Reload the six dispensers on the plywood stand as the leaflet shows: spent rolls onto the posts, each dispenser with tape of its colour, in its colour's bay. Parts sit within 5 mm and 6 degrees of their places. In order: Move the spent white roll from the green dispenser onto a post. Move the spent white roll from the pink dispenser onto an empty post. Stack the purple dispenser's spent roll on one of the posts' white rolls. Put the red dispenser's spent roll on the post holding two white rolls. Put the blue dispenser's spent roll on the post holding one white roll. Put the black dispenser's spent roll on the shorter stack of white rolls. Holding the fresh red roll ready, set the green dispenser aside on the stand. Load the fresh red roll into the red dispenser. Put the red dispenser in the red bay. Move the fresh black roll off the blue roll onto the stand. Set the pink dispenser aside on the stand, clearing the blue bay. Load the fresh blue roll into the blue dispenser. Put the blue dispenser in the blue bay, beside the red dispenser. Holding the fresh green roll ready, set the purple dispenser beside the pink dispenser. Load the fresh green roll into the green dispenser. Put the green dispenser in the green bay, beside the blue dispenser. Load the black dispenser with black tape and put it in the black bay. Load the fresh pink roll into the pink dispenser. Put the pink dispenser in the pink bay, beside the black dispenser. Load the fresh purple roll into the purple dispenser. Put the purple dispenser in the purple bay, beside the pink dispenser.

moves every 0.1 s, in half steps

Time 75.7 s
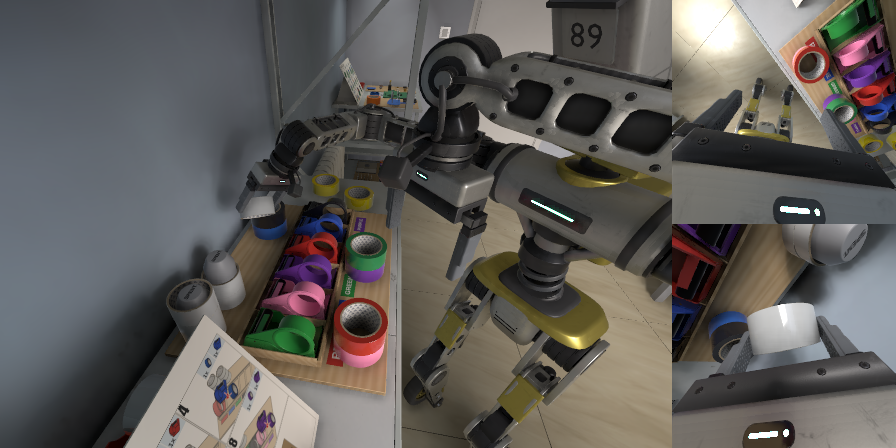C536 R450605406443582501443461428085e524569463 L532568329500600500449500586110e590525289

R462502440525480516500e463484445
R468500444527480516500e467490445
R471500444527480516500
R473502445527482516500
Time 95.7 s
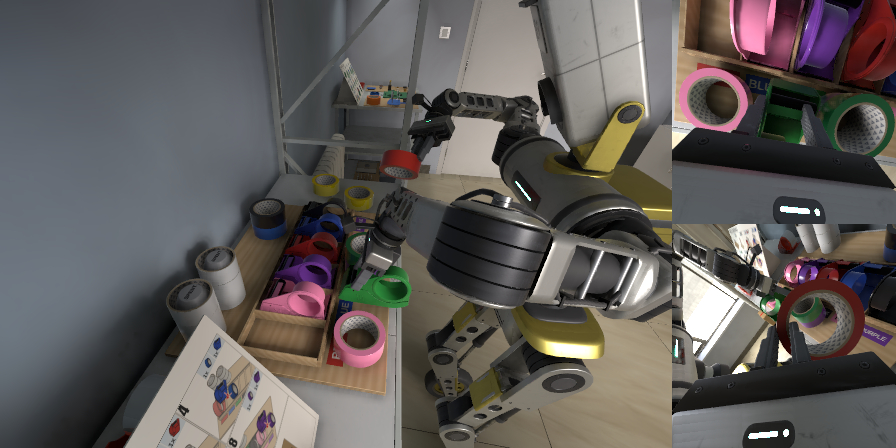C536 R554583436452546425435538565017e648570498 L514628371463593506516500599049e536546302

L502524498
L502524500
L500524500
L498520500
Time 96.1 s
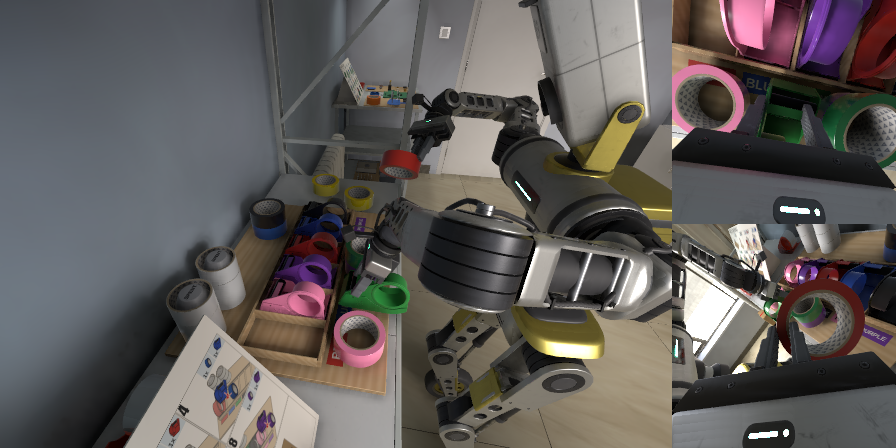C536 R554583436452546425435538565017e648570498 L514633371463593506516500599049e535549303

L500516500
hold
hold
L500502498500500500511
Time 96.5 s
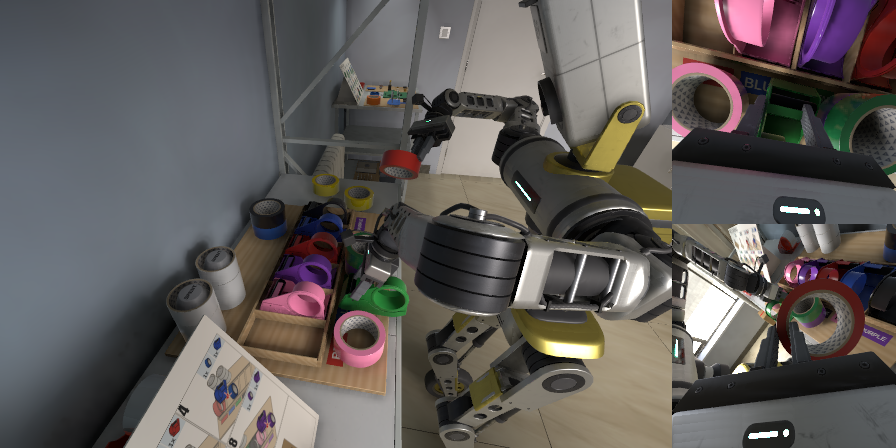C536 R554583436452546425435538565017e648570498 L514635371463593506516500599049e534550304

hold
hold
L500500500
L500496500
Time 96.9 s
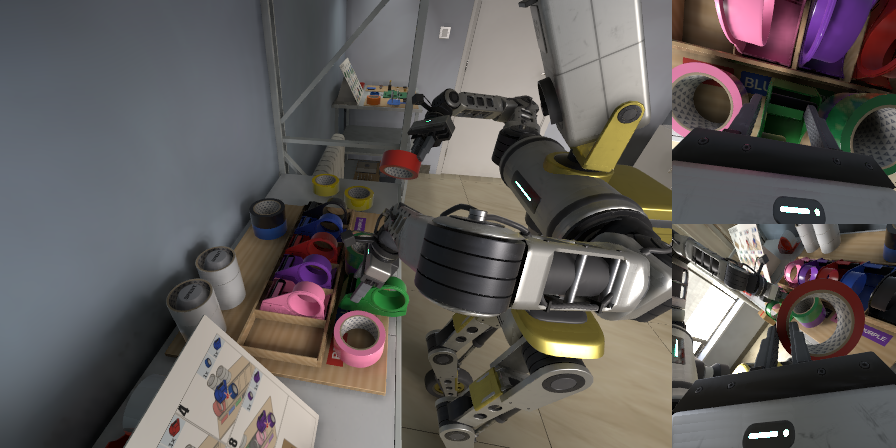C536 R554583436452546425435538565017e648570498 L515635370463593506516500599060e534550303

L506482499
L511464498e512474494
L500442508e515462499
L483430523
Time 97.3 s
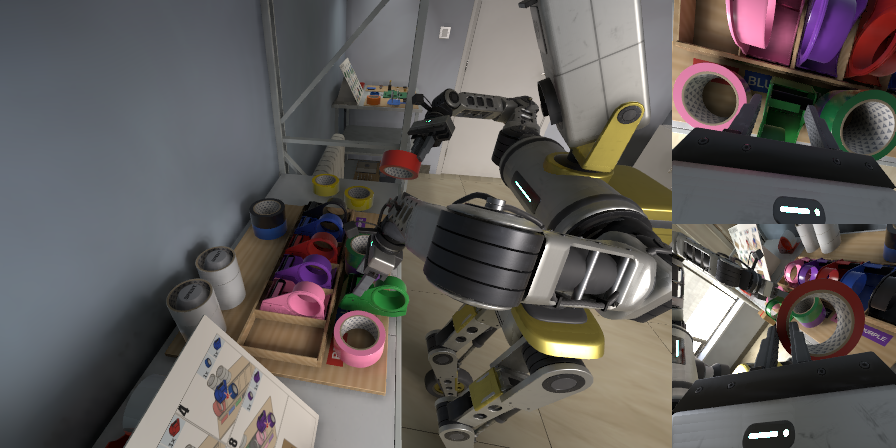C536 R554583435452546425435538565017e648570498 L515628371463593506516500599060e536545303

L456442541
L433462559
L427480572
L426490576
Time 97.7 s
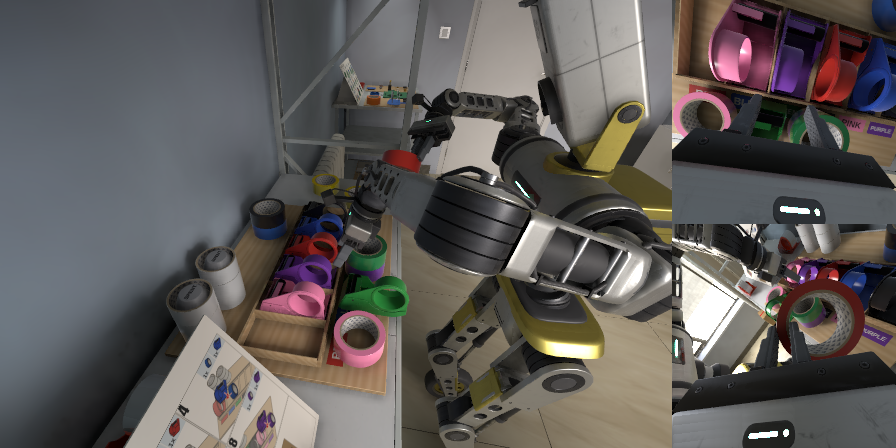C536 R554583436452546425435538566017e648570498 L503618383463593506516500599060e535545312

L425498577e487524583
L427504578e492526588
L434510575e495538587
L441512571
